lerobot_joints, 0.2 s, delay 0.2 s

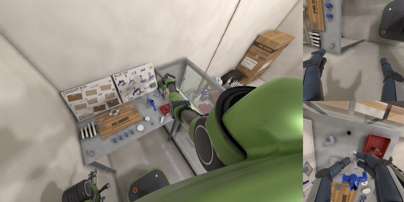R joints 26 38 45 29 -57 128, 671 -463 143, -5 -1 -100, -96 -27 6, 12, tips 0 -15 145, 12 14 146, -12 13 146. L joints 0 -41 138 0 -112 0, 243 220 193, 43 0 -90, -90 0 -43, 126, tips 0 75 145, 12 -74 147, -12 -74 147. Torso joints 836. Camera 97 -37 983, 52 -29 -80, -48 -88 0
{"right_j1.pos": 25.8, "right_j2.pos": 37.6, "right_j3.pos": 44.7, "right_j4.pos": 28.6, "right_j5.pos": -56.6, "right_j6.pos": 128.2, "right_grip.pos": 9, "right_thumb_x.pos": 0.0, "right_thumb_y.pos": -15.2, "right_thumb_z.pos": 144.6, "right_index_x.pos": 11.5, "right_index_y.pos": 14.2, "right_index_z.pos": 146.2, "right_middle_x.pos": -11.5, "right_middle_y.pos": 13.1, "right_middle_z.pos": 145.9, "left_j1.pos": -0.3, "left_j2.pos": -40.7, "left_j3.pos": 138.0, "left_j4.pos": 0.0, "left_j5.pos": -111.6, "left_j6.pos": 0.3, "left_grip.pos": 100, "left_thumb_x.pos": 0.0, "left_thumb_y.pos": 75.2, "left_thumb_z.pos": 145.4, "left_index_x.pos": 11.5, "left_index_y.pos": -74.1, "left_index_z.pos": 146.5, "left_middle_x.pos": -11.5, "left_middle_y.pos": -74.1, "left_middle_z.pos": 146.5, "t1.pos": 836.0}

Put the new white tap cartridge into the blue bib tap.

{"right_j1.pos": 25.8, "right_j2.pos": 36.4, "right_j3.pos": 49.5, "right_j4.pos": 27.6, "right_j5.pos": -59.8, "right_j6.pos": 130.2, "right_grip.pos": 0, "right_thumb_x.pos": 0.0, "right_thumb_y.pos": -3.0, "right_thumb_z.pos": 139.8, "right_index_x.pos": 11.5, "right_index_y.pos": 2.3, "right_index_z.pos": 141.4, "right_middle_x.pos": -11.5, "right_middle_y.pos": 4.0, "right_middle_z.pos": 142.2, "left_j1.pos": -0.4, "left_j2.pos": -40.8, "left_j3.pos": 138.2, "left_j4.pos": -0.1, "left_j5.pos": -111.7, "left_j6.pos": 0.4, "left_grip.pos": 100, "left_thumb_x.pos": 0.0, "left_thumb_y.pos": 75.2, "left_thumb_z.pos": 145.4, "left_index_x.pos": 11.5, "left_index_y.pos": -74.1, "left_index_z.pos": 146.5, "left_middle_x.pos": -11.5, "left_middle_y.pos": -74.1, "left_middle_z.pos": 146.5, "t1.pos": 835.7}
